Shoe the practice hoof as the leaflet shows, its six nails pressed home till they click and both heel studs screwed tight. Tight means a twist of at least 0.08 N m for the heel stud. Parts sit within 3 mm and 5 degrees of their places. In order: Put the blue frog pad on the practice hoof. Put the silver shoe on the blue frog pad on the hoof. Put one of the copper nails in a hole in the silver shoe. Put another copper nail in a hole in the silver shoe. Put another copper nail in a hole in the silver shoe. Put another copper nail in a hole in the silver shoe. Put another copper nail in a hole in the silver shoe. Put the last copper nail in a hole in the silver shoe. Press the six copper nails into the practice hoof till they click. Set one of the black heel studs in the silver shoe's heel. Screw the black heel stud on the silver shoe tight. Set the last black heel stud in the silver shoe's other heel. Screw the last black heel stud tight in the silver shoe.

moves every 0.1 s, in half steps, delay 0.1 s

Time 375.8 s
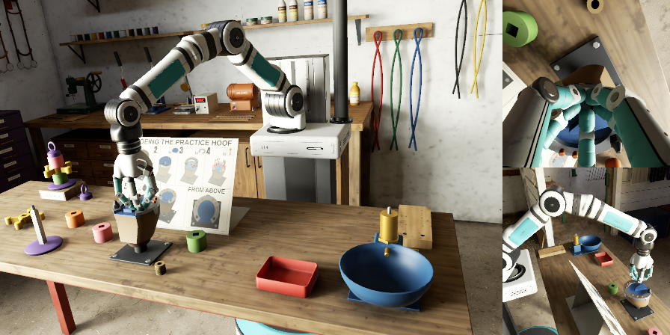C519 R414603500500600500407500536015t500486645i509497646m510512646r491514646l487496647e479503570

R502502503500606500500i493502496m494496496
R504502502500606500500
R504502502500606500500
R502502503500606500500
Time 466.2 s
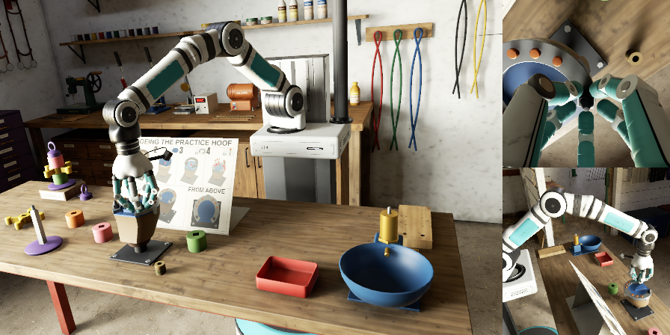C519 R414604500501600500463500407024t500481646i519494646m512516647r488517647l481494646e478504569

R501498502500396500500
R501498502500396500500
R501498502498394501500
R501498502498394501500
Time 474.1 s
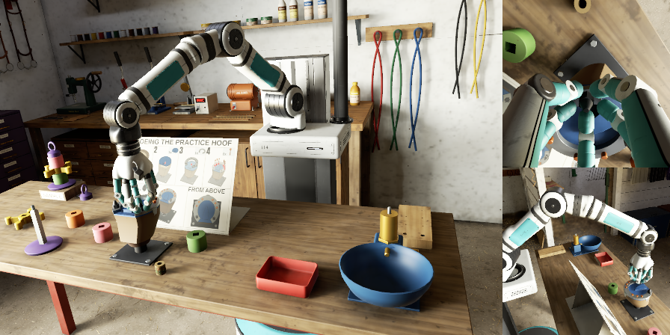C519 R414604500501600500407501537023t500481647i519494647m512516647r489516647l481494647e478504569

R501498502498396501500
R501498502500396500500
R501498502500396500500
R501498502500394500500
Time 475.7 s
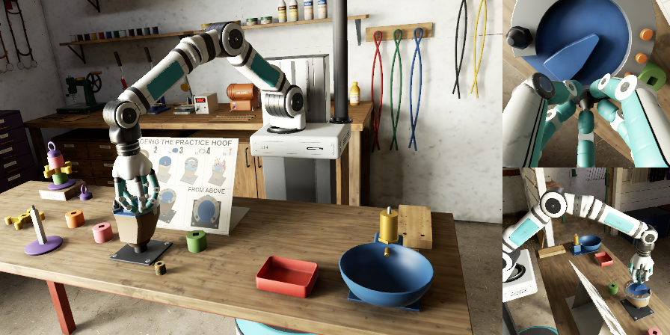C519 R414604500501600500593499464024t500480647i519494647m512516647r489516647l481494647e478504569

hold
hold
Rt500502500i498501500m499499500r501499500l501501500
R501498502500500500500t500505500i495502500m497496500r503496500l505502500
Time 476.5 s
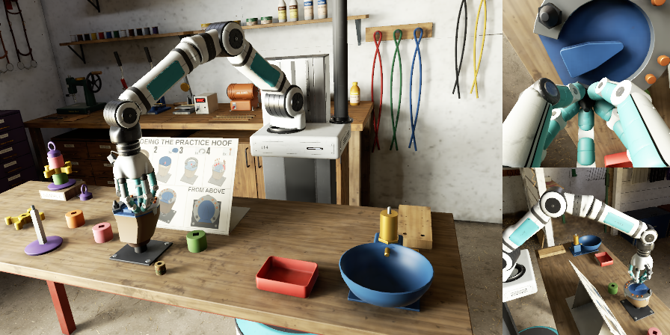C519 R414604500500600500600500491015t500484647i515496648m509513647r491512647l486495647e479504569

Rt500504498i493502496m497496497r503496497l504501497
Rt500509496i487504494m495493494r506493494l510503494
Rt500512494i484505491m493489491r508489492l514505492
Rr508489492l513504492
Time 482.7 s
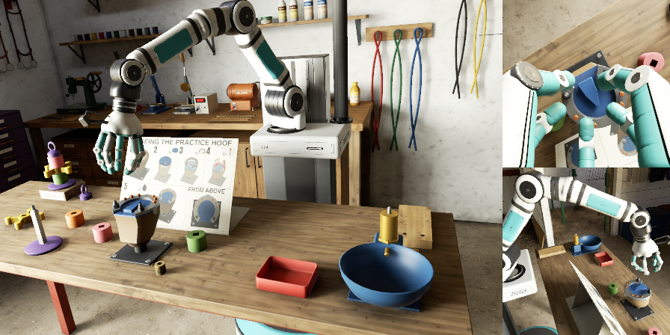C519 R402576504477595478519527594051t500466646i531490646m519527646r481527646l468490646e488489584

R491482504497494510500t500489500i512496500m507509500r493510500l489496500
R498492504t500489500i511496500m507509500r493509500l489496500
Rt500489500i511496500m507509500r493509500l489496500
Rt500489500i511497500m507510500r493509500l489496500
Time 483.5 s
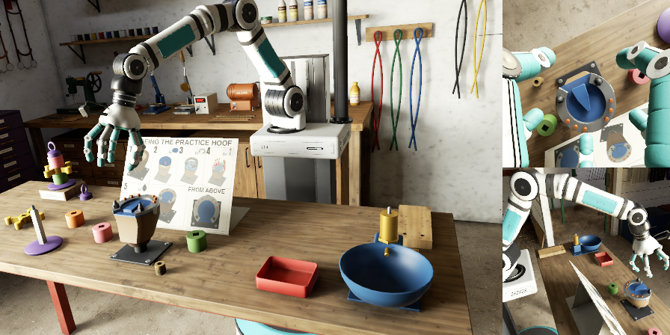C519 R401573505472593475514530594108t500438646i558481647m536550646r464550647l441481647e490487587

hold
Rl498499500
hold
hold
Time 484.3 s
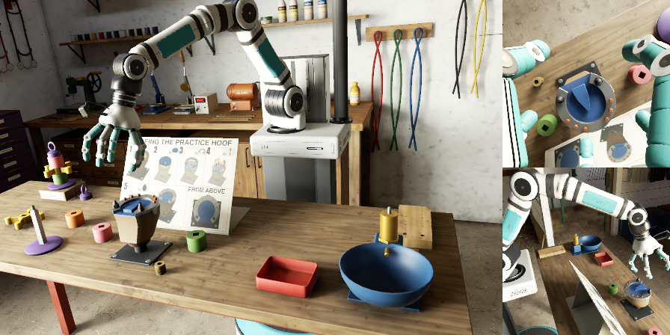C519 R401573505472593475514530594120t500432646i564479647m540555646r460555647l436479647e490487587

hold
hold
hold
hold
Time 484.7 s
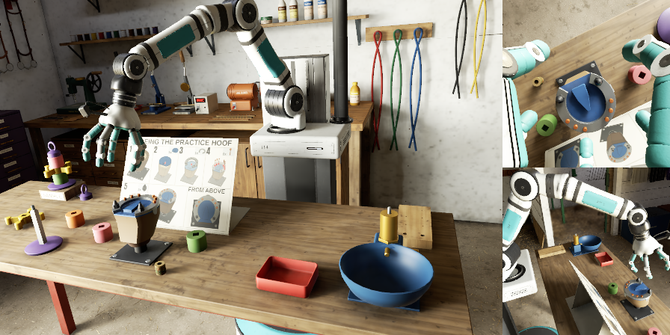C519 R401573505472593475514530594120t500432646i564479647m540555646r460555647l436479647e490487587

done
